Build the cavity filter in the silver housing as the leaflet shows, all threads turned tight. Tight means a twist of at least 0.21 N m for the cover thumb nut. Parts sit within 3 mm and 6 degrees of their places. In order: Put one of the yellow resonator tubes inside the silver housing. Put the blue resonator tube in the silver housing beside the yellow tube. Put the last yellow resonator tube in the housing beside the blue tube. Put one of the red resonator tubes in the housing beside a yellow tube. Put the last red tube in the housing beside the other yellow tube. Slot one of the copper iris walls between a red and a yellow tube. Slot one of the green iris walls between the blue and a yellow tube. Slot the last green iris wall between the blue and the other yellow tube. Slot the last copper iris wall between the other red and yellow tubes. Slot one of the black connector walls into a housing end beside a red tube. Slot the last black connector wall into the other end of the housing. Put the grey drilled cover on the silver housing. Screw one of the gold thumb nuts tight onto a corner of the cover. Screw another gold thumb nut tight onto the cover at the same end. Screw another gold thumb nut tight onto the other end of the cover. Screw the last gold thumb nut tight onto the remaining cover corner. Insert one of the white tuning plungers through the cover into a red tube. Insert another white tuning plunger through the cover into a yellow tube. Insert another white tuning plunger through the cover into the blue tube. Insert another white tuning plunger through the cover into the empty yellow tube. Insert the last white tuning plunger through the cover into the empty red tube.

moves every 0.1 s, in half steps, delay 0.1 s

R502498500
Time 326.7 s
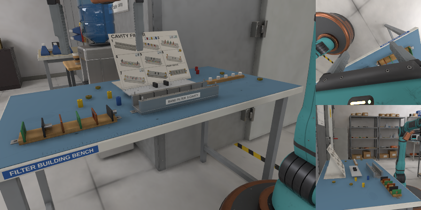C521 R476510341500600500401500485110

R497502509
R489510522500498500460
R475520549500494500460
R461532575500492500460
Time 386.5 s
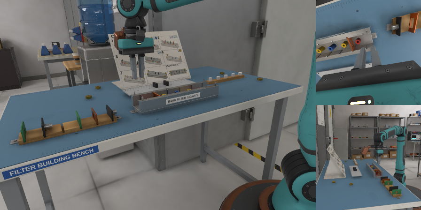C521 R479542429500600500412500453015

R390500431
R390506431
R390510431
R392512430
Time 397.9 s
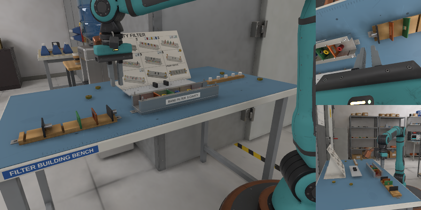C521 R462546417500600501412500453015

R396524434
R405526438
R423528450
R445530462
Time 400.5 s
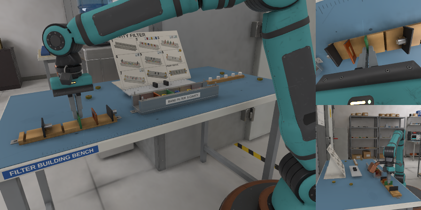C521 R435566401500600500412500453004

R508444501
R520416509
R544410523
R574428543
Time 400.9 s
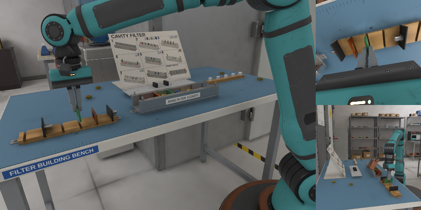C521 R436558401500600500412500453004

R600458557
R612478565
R616488564
R616492566
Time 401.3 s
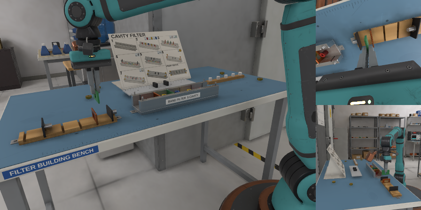C521 R451548411499600500412499453004

R616494566
R616494566
R614492567
R616492566
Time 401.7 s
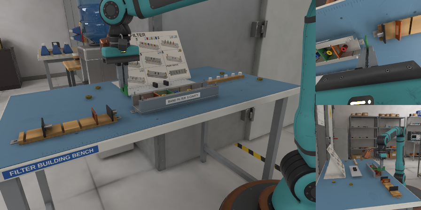C521 R472548423499600499412499453004

R616492566
R616492566
R614492567
R616492566
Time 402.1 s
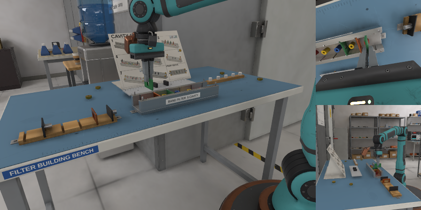C521 R492547435499600499412499453004

R614494567
R609496563
R596508557502500498500
R578520544
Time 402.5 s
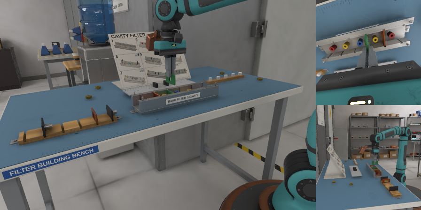C521 R513546447499600499412499453004

R553530530
R529532516
R511524506
hold
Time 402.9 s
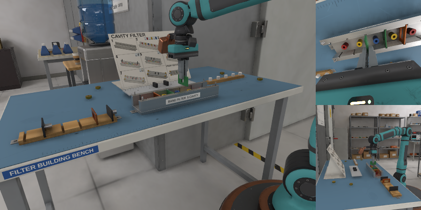C521 R524551454500600500412500453004

hold
hold
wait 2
R502500498
R500504498500500502500
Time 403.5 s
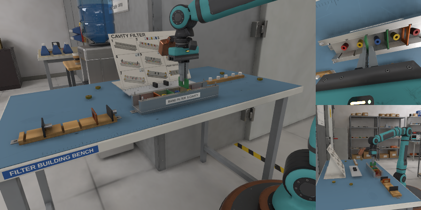C521 R524553454500600500412500453004

R500508498
R502510500
R502512500
R502512498
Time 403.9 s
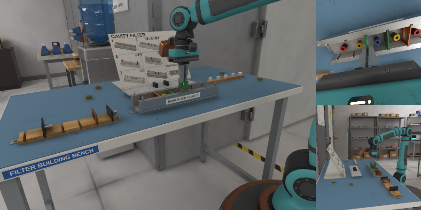C521 R524554454499600500412499453004

R502510498
R502510498
R502510500
R502512498
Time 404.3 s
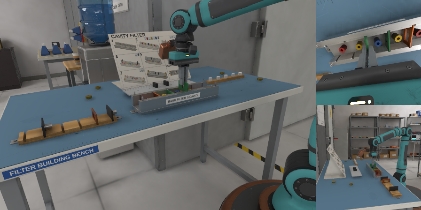C521 R524557454499600500412499453004

R502510498
R502510498
R502510500
R502510500
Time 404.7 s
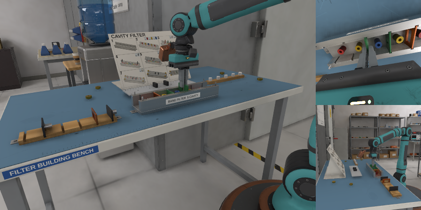C521 R524559454499600500412500453004

R502510498
R502510498
R502512498
R502512498
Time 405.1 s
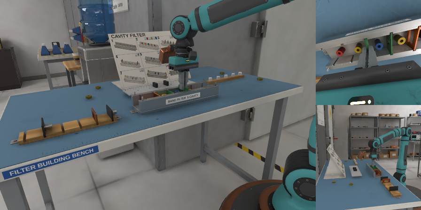C521 R524561454499600500412499453004

R502510498
R502510500
R502508500
hold
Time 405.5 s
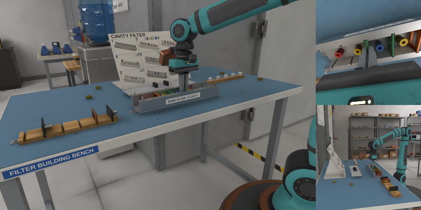C521 R524564454499600500412500453004

hold
R502498498
hold
hold
hold
R502498500500500500511
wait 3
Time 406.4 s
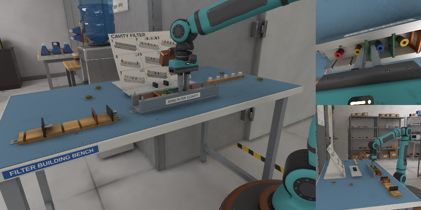C521 R524564454500600500412500453015

R502496498
R502484498
R500468498
R493438493
R484412488
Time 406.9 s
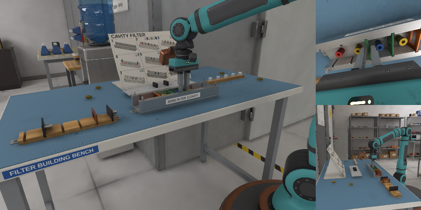C521 R524562454499600500412500453015

R457416470
R426440453
R401474437
R390494431
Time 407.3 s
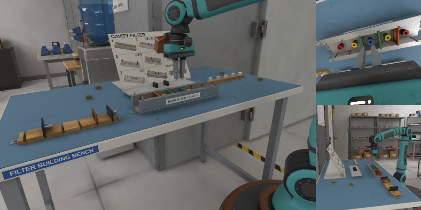C521 R517548450499600500412500453015

R389504429
R387508429
R389508429
R387508427
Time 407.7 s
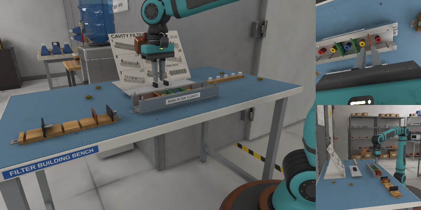C521 R497548438500600501412500453015

R389508427
R387508429
R387508429
R387506429
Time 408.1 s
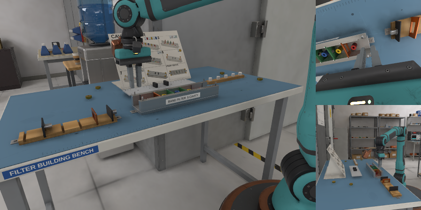C521 R476550425500600501412500453015

R392508430
R398508433
R412514443
R430520455
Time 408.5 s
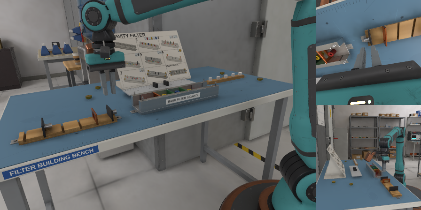C521 R456552413500600500412500453015

R455524471
R477524483
R493518493
hold
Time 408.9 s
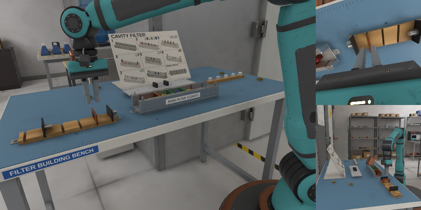C521 R446556407500600500412500453015

hold
hold
R504508497
R504522497
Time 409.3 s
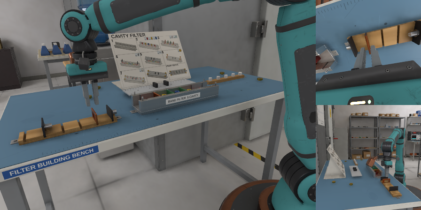C521 R446557407500600500412500453015

R504534497
R502536500
R502528500
R502518500
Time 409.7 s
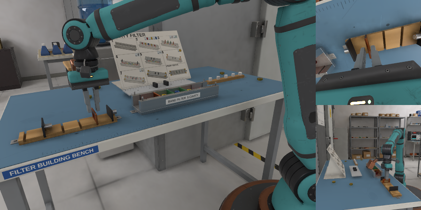C521 R446564406500600500412500453015

hold
R502500498
hold
R502498498500500500485
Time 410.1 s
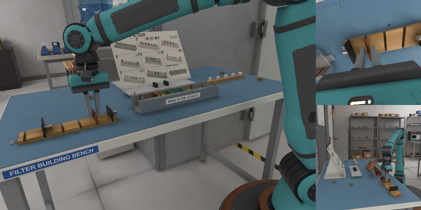C521 R446565407500600500412500453015

hold
hold
hold
R502488500
R504474499
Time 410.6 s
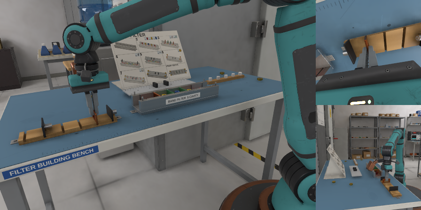C521 R446566406500600500412500453004

R508446501
R515418506
R531400517
R551398530
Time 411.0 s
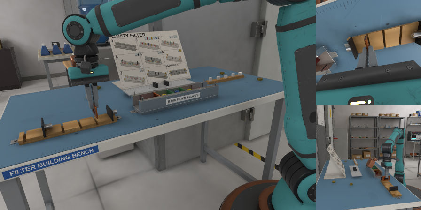C521 R447558407500600500412500453004

R574414543
R591432552
R602454557
R607472560
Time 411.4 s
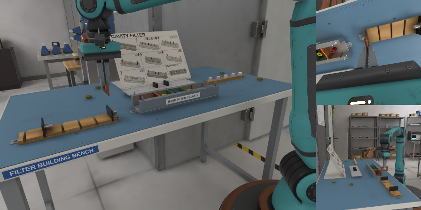C521 R458542414499600500412499453004

R609486561
R611496563
R612502565
R611506563
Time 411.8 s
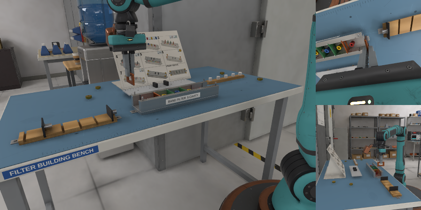C521 R477539425499600499412499453004

R609512563
R609514563
R609516563
R609514563
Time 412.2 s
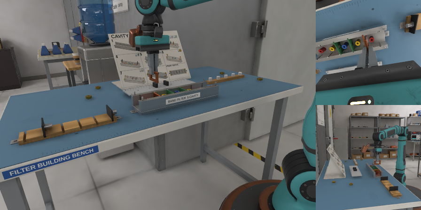C521 R497541437499600499412499453004

R609514563
R609514563
R607516562
R605516560502500498500
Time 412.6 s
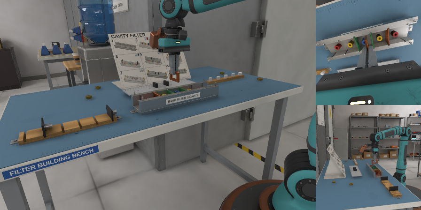C521 R517544449499600499412499453004

R592520554
R574524543
R551526530
R529526516
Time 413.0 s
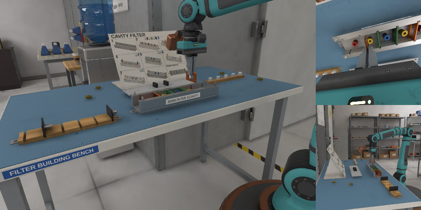C521 R534548459500600499412499453004

R513520506
hold
hold
hold
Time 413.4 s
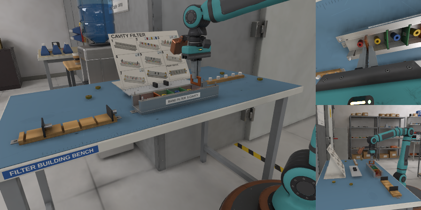C521 R537553461500600500412500453004

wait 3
R500500498
R500504498498500502500
R500508500
R502508500
R502510498
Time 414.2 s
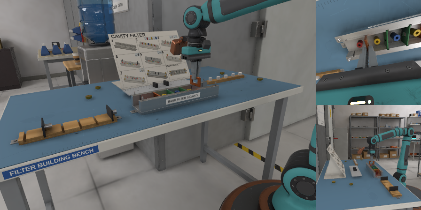C521 R537553461499600499412499453004

R502510498
R502510498
R502510498
R502510498
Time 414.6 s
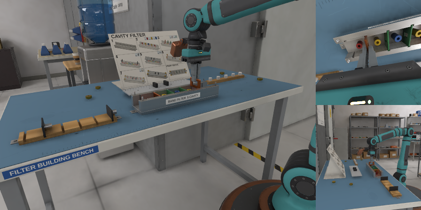C521 R537556461499600499412499453004

R502510498
R500510500
R500510500
R502510498
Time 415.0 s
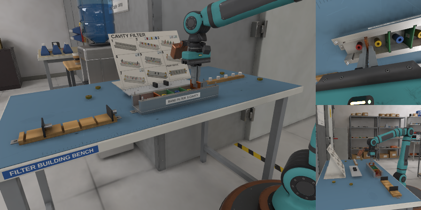C521 R537558461499600499412499453004

R502510498
R502510498
R502510500
R502510498
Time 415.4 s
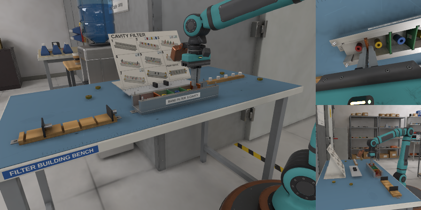C521 R537560461499600499412499453004

R502510498
R500510498
R500510500
R500510500
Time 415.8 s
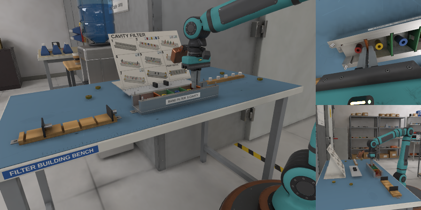C521 R537563461499600499412499453004

R502508498
hold
hold
R502498498
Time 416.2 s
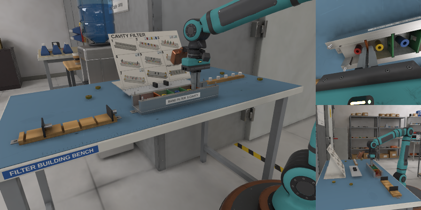C521 R537564461499600499412499453004

hold
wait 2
R500498500500500500511
hold
hold
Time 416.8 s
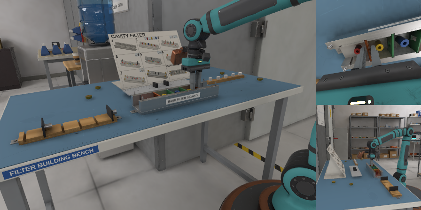C521 R537564461499600499412499453015

R502484498
R502466498
R495436493
R484410486
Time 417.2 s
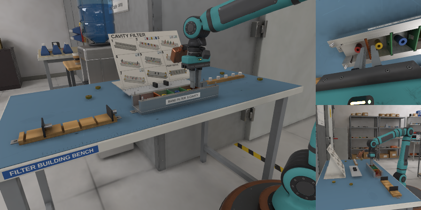C521 R537561461499600499412499453015

R454416469
R423442450
R396476436
R385496429
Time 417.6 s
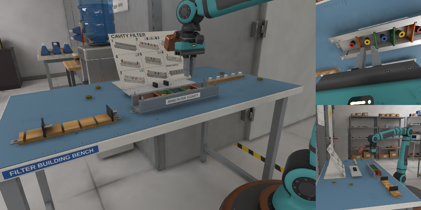C521 R527548455499600500412499453015

R383506428500500500500
R385508427
R385508427
R385508427
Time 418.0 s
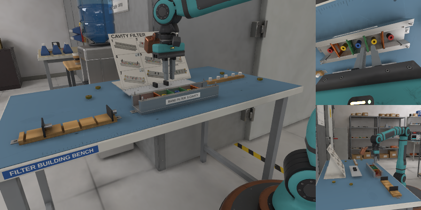C521 R507548443500600500412500453015

R385508425
R385508425
R385508427
R385508427
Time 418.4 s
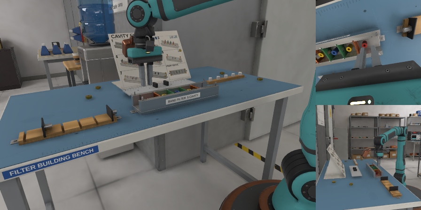C521 R486550430500600500412500453015

R389508429
R394510430
R407514440
R423520452
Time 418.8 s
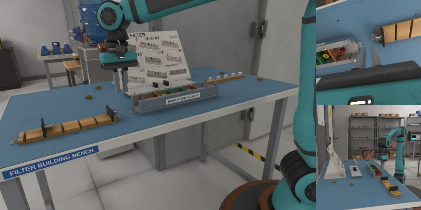C521 R465552418500600500412500453015

R453524469
R477526483500500500500
R495518493
hold
